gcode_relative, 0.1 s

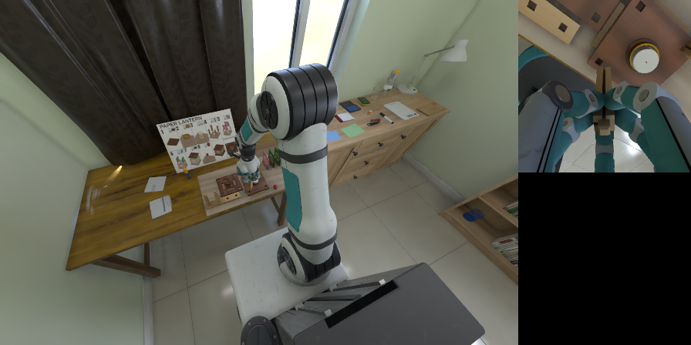R 494 16 910, -2 -1 -100, -30 -95 1, 15, tips 0 -14 145, 13 -6 145, 9 12 144, -10 14 146, -14 -5 145. Base. Head -22 53. Camera 11 160 1621, 56 -22 -80, -37 -93 0

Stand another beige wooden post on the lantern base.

G91 G1 X-0.6 Y-21.9 Z-0.9 A-0.1 B0.1 C-7.6 S0.0
